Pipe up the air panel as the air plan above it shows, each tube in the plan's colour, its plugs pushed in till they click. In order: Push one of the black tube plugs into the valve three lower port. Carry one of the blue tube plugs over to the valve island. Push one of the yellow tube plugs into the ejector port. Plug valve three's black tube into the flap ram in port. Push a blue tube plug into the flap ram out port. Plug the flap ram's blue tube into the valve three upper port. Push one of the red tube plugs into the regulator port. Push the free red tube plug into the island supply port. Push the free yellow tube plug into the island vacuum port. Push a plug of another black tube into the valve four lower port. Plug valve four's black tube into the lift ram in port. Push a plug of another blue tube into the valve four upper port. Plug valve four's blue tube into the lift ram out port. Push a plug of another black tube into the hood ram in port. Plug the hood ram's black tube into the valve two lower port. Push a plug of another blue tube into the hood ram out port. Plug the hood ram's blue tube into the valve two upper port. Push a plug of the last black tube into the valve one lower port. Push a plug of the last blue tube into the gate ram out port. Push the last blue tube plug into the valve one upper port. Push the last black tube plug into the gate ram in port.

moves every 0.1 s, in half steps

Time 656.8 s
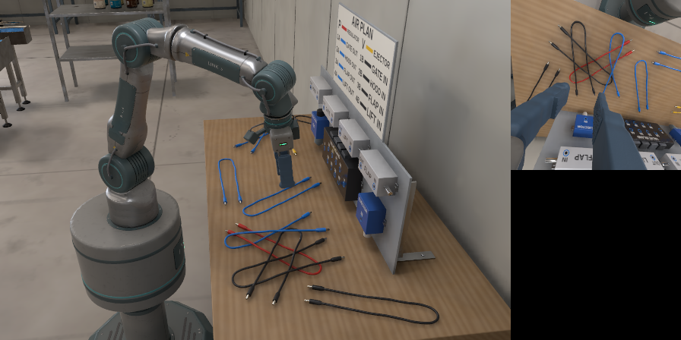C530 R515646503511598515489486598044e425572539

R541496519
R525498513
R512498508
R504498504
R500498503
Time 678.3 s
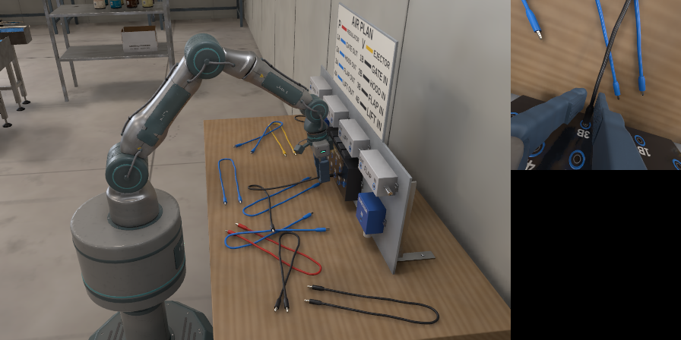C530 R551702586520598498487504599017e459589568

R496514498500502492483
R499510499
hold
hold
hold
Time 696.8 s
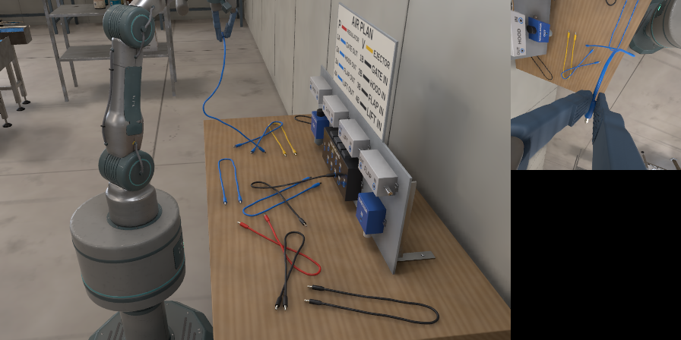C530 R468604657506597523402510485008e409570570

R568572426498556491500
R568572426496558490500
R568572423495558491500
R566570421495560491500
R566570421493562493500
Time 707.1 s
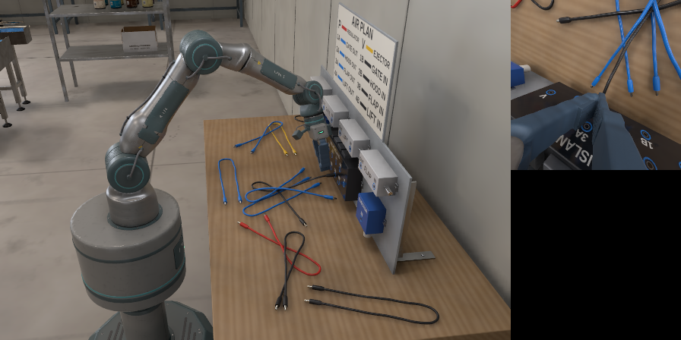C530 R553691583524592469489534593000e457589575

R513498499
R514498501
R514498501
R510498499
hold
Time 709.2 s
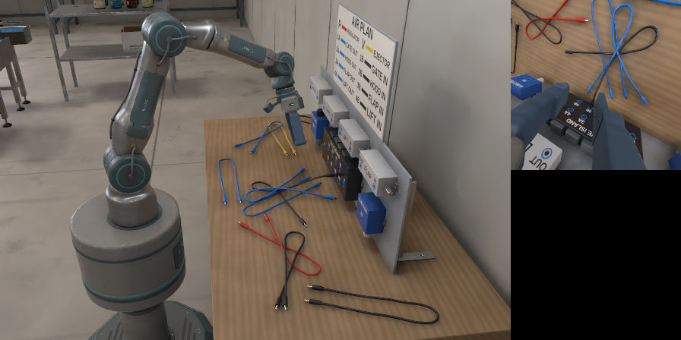C530 R527668591524593471492531595044e434576571

R427464592521542508500
R439480603534564507500
R450490609539572505500
R457494611541572501500
R464498613540572494500
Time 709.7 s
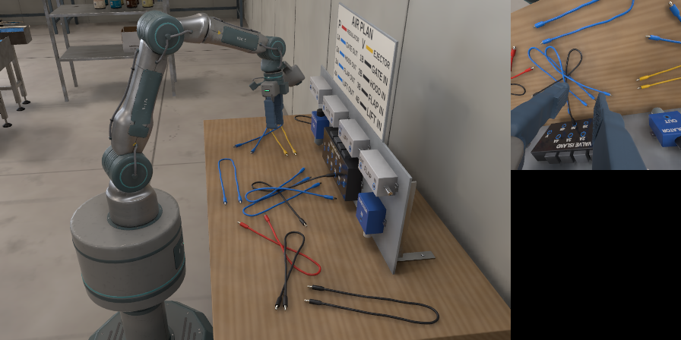C530 R513665620510599492547502588044e430575575

R470500613539572489500
R474506612539572484500
R481514611535570479500
R497534605531566475500
R516558596525560474500
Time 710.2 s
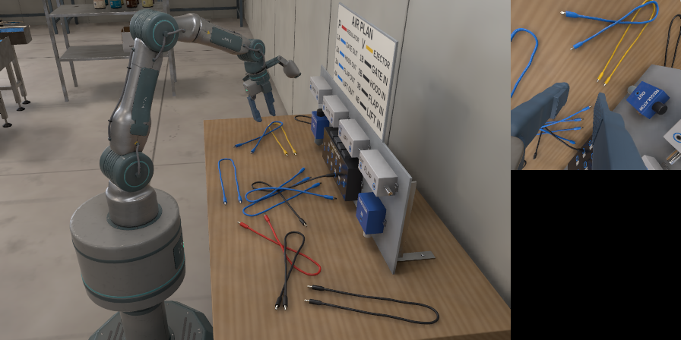C530 R509670648530595510587469539044e425575579

R538582566517540482500
R552596537510520491500
R556598514
R546588507
R532574503
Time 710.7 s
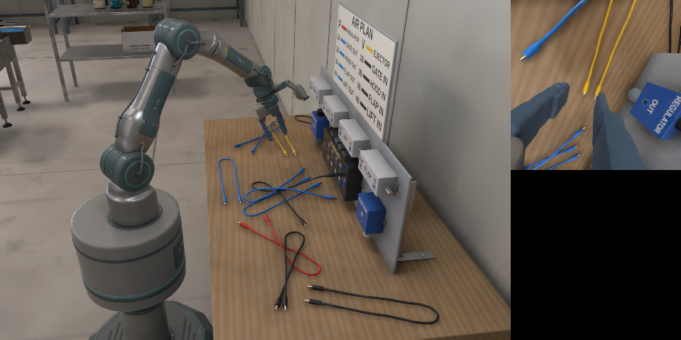C530 R522695657537592510589462524044e438584593

R520562501
R509544498
R503528497
R499512499
R499504499
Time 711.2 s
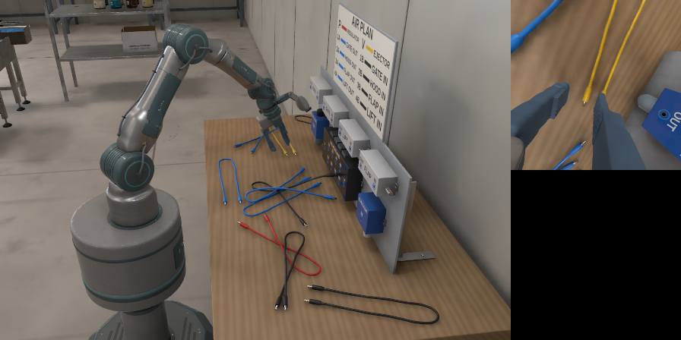C530 R524704657537592511589461524044e443589597

hold
hold
R501506507499502499467
R501516516
R501520516
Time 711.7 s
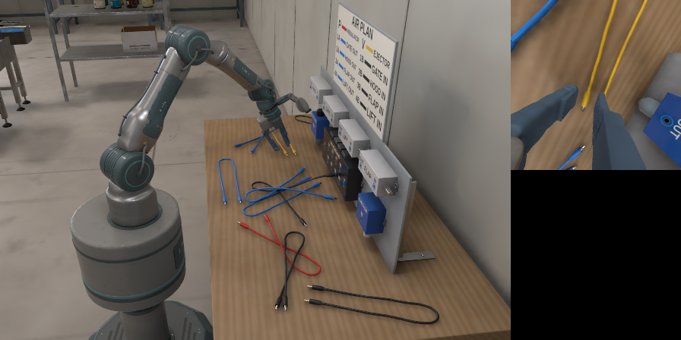C530 R524707659538592510589461524018e444590599

R501518510
R498516504
R497514500
R497514497
R499512499
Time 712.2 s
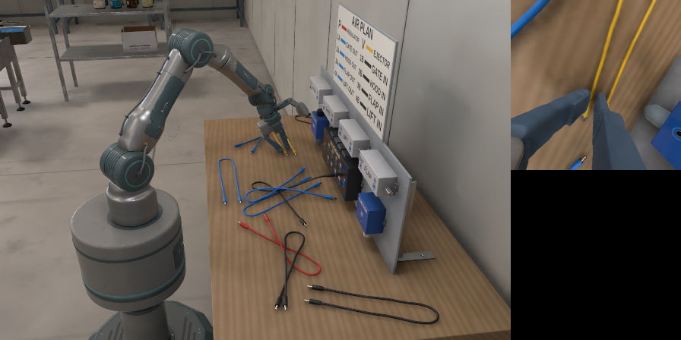C530 R524712660538592510589461524011e446593601

hold
R499498499
hold
hold
R499500499
R499504499501502499500
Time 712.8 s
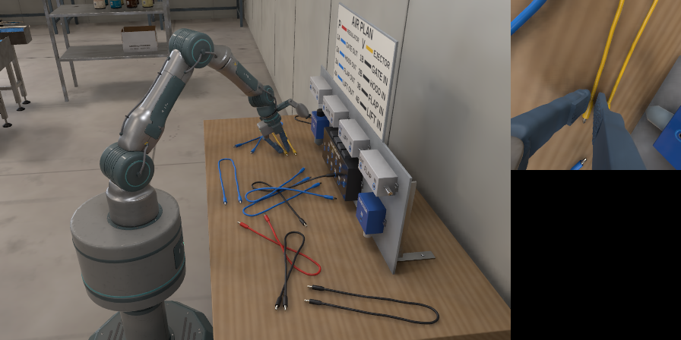C530 R524713660538592510589461524011e447593602

R499510499
R497510497
R497512497
hold
hold
hold
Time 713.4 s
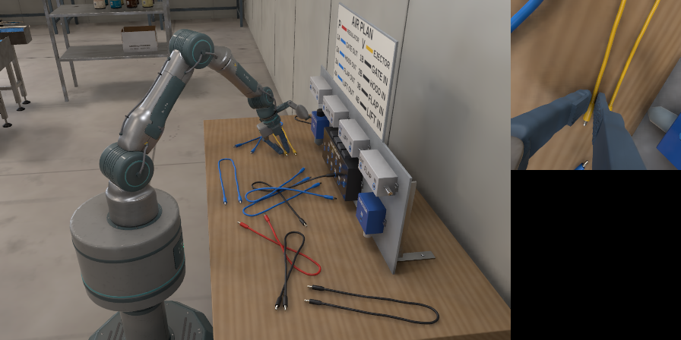C530 R524714660538592510589460523010e447594602

R500512497500500500495
R500510497
hold
hold
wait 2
R499502499
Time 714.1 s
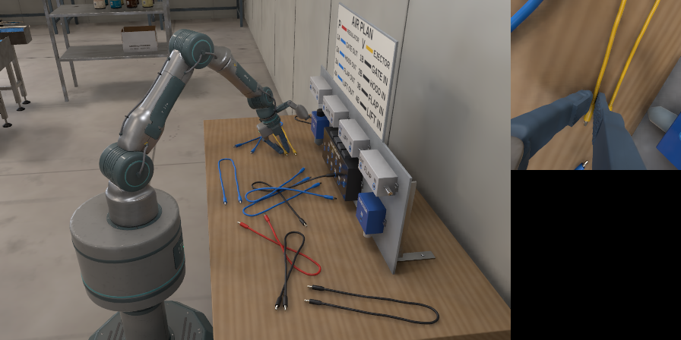C530 R524714660539592510589460523008e447594602

R500492497
R500478497
R497464497
R496464498
R497474500
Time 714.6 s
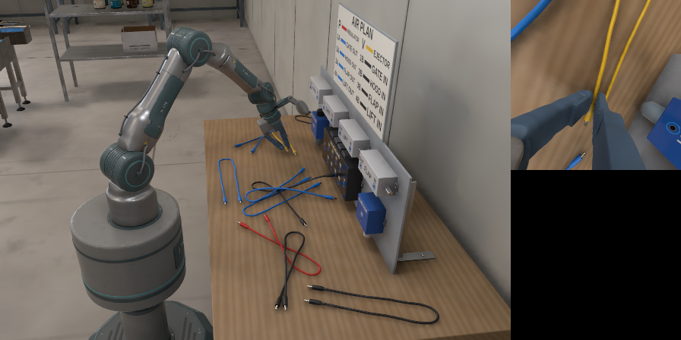C530 R524709660538592510589460523008e445592600

R499486499
hold
hold
hold
R503480479
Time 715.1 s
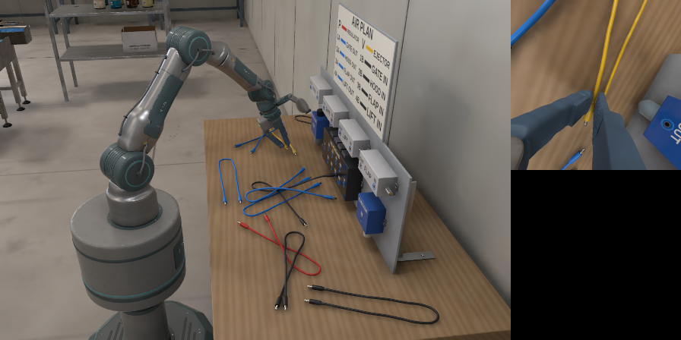C530 R524707660538592510589461523008e445591600

R508460458500502500500
R512440435501508501500
R514428423501514501500
R513414421499522501500
R507404430499528501500
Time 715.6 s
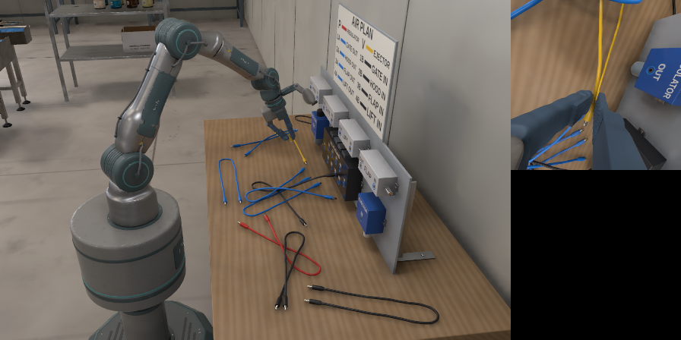C530 R528689642538592505592461511008e439583588

R494394449497532503500
R486384467498534504500
R478380479498532504500
R475380485498528504500
R474380489498518504500
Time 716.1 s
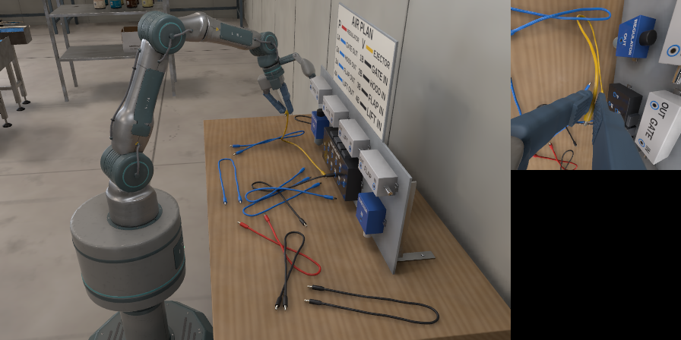C530 R524658634535594495592465486008e430576580

R475380490498508507500
R475380490498496507500
R475380490498488507500
R472380490498480507500
R474382492498474507500
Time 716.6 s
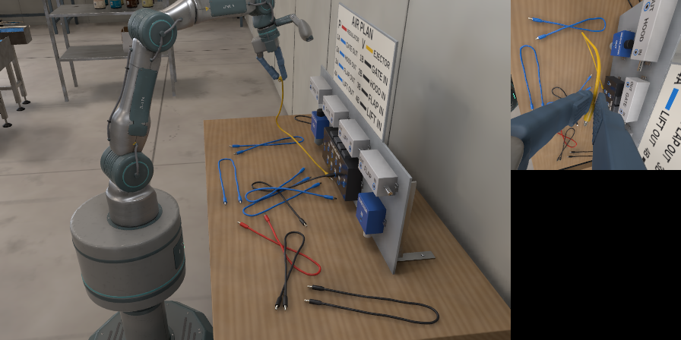C530 R517626632530595496595470496008e425574576

R474382492498468507500
R475382490497462506500
R475384485497454506500
R474390475497450506500
R479420444497446506500
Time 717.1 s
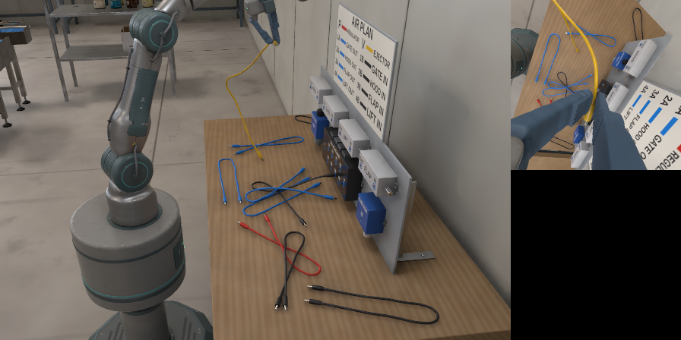C530 R511596628524597505590476535008e426574575

R484454410497442506500
R488488387497440506500
R491512382496436504500
R492522383493434504500
R492522383491432502500
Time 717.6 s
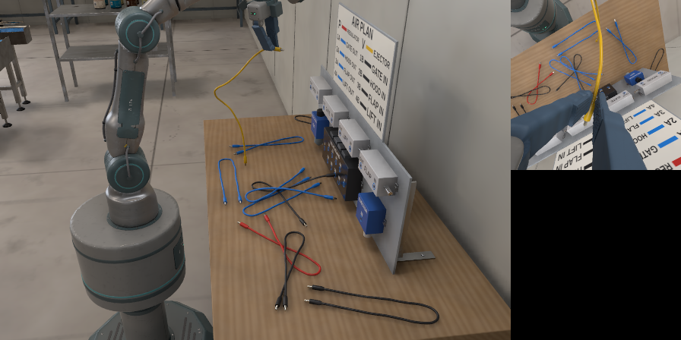C530 R509597598514598513555481581008e418570562

R493522382493430501500
R492522381493430501500
R492522381492430500500
R493524382490430498500
R493522382490430498500
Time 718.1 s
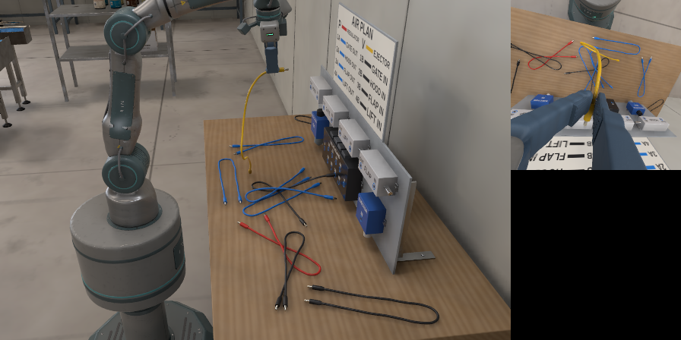C530 R508603566507599514493486599008e414569555

R495522381490430498500
R495522381490432498500
R495524381492436497500
R495522381492440497500
R495522381492442494500
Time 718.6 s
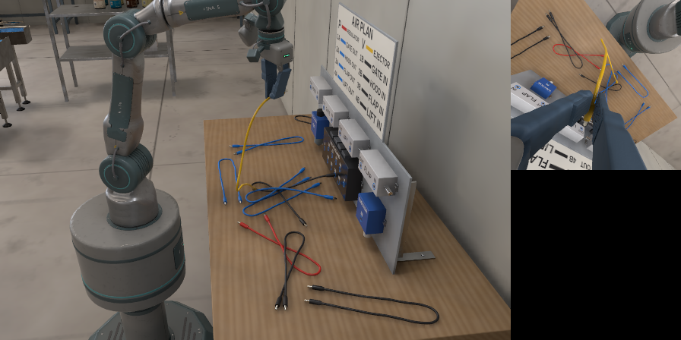C530 R507610534503599512438492578008e416569550

R496522382492444494500
R495522384493448495500
R498524384493456495500
R499524382495460494500
R500528384495466494500
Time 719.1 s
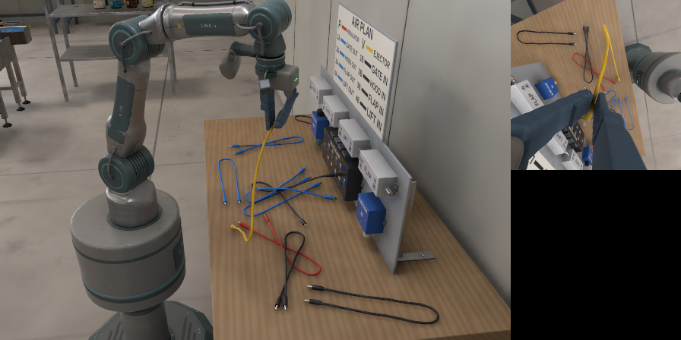C530 R507617502504599511410499544008e422571542

R502532385495472494500
R511544393496480493500
R522558408496486493500
R538578444496494493500
R552590486496500493500
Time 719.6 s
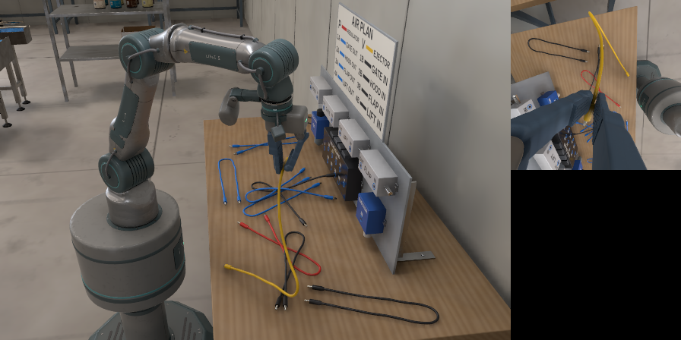C530 R513633479509599510405505531008e430576530

R558590529496502493500
R558584558496506493500
R555574577497510494500
R554570584497512494500
R554568586499514493500
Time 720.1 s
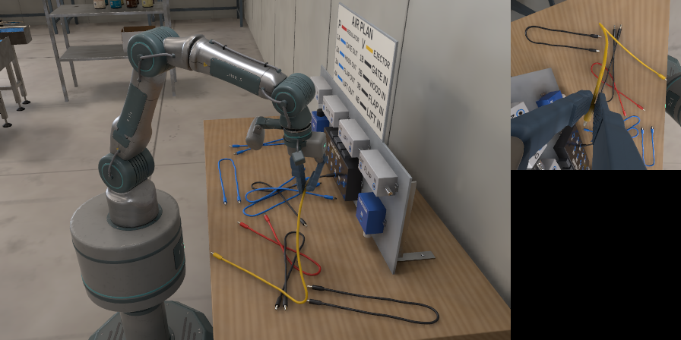C530 R528655496514599507408511539008e434577534

R554566586500520494500
R548562578500536497500
R543558566500552497500
R533548548499564496500
R525540534500570497500
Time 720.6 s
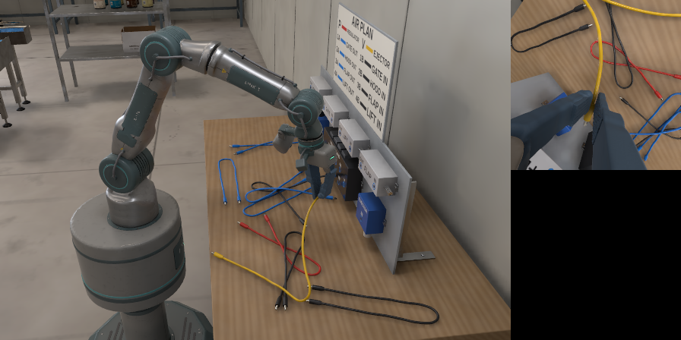C530 R539671512518598498434513574008e440578540

R521538527500572497500
R523544520500572500500
R525556513500566500500
R527570506500554500500
R532570503500530497500
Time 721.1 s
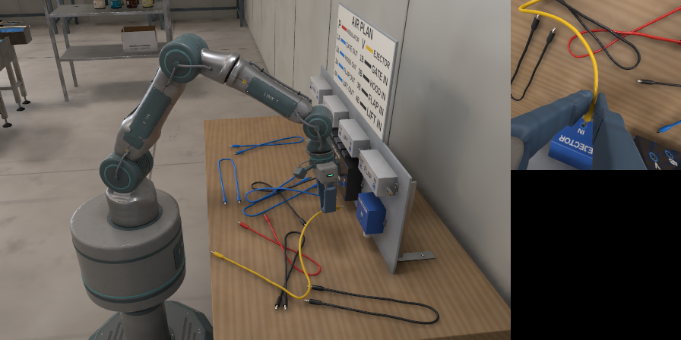C530 R546687516514598489486513598008e451583542

R535560500500510497500
R531542499
R525526501
R514512501
R506502500
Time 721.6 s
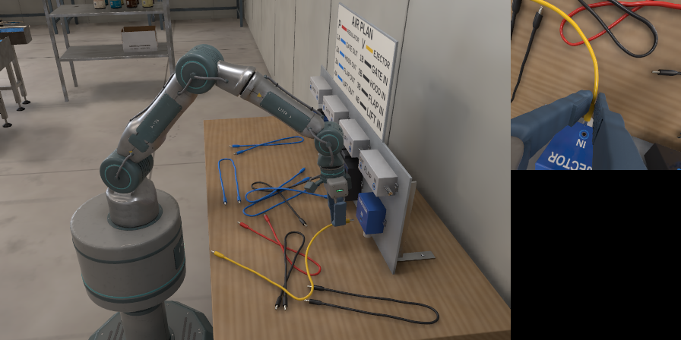C530 R553696515514598488488513598008e460590541

hold
hold
R497498503
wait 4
R498498504
hold
hold
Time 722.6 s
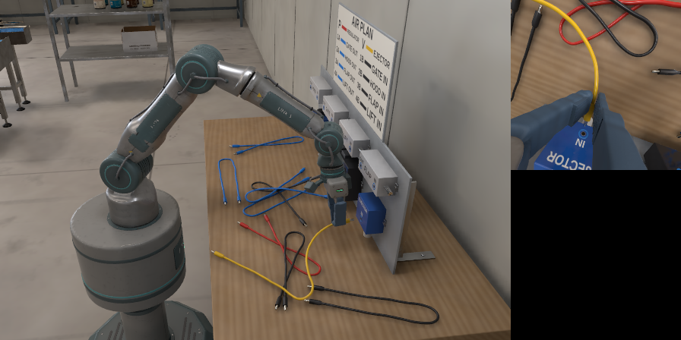C530 R553696516515598488488513598008e460590541

hold
R501496501
R503494503499500501500
R506494503500500503500
R507494505500500503500
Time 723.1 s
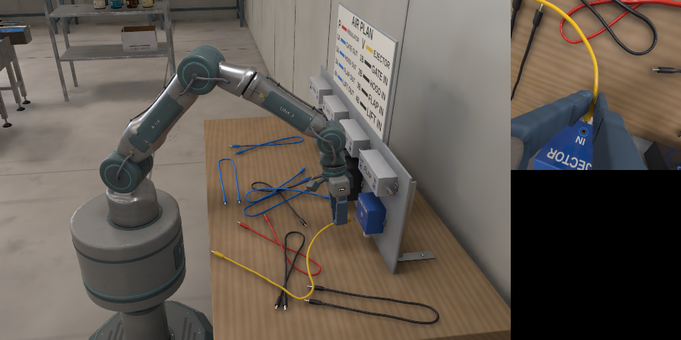C530 R554696516513598488487513598008e461591541

R507492505
R505492506500500503500
R507492505
R508494503500500503500
R506496503
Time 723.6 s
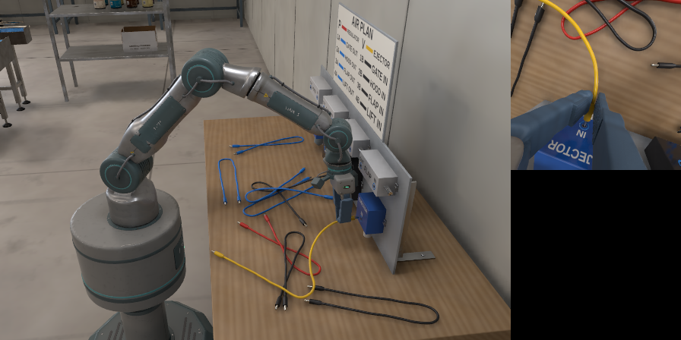C530 R557694517511599488487513598008e463593541

R503498503
R501500501
R501500501
R501502501
R501500501
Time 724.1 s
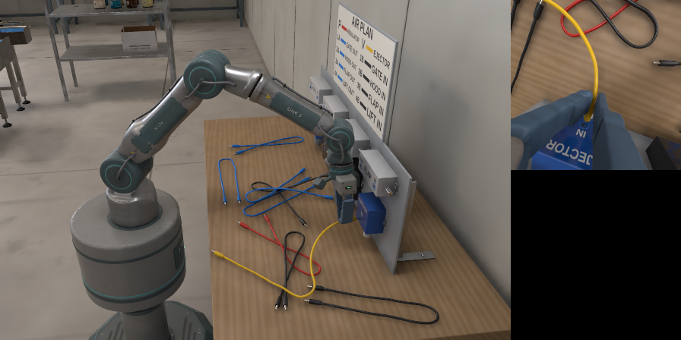C530 R558695517511599488487513598008e464594541

R501500501
R501500501
R504502502
R504502502
R501502501
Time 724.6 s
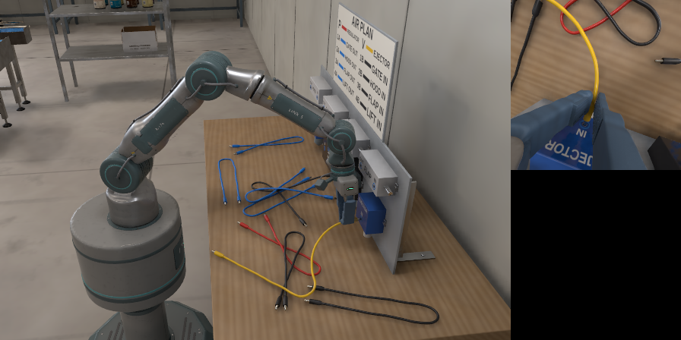C530 R559696517511599488487513598008e466594541

R496496501
hold
hold
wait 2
R499498501
R501498501
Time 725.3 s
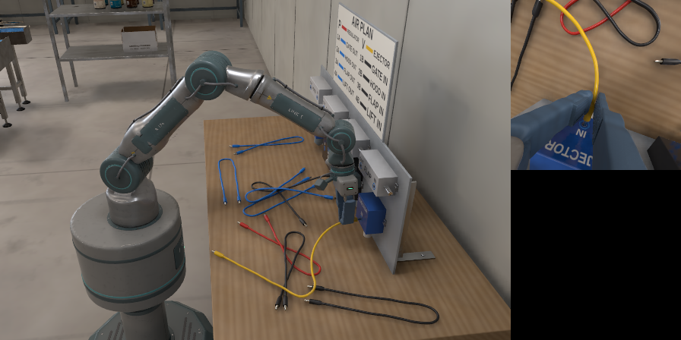C530 R559696517511599488487513598008e465594541

R504496502
R506494503
R507494502
R508494503
R508492503
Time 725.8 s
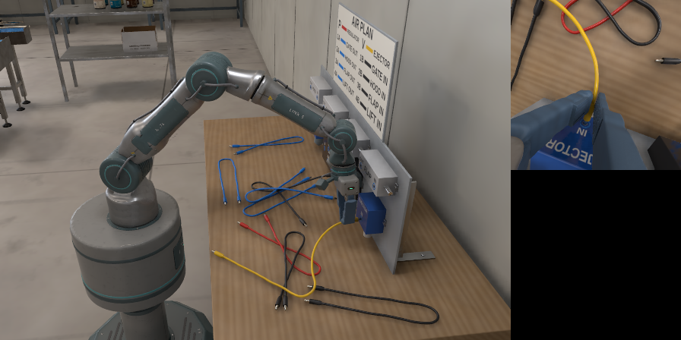C530 R559696517510599488486513598008e466595541

R510492505
hold
hold
R510494505
R512494505
R517494507
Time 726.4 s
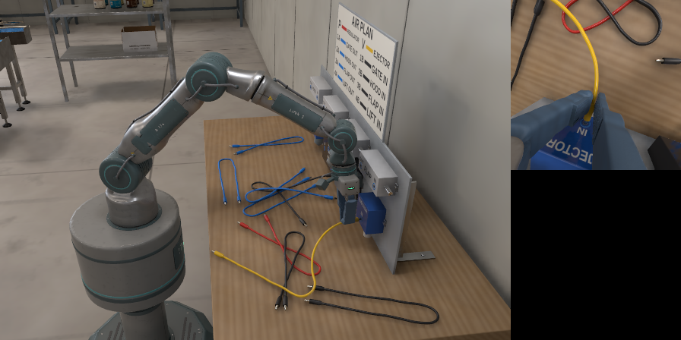C530 R559696517511599488486514598008e466595541

R518494505
R517494507500504500497
hold
hold
hold
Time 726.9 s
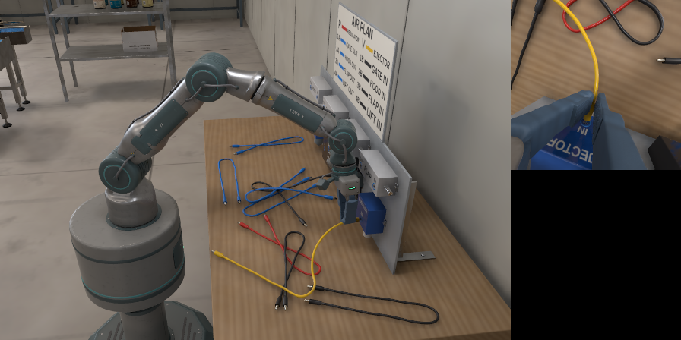C530 R560696517511599488485514598007e467596541

hold
hold
R504494504500502500511
R494494503500500500500
R491494502
hold
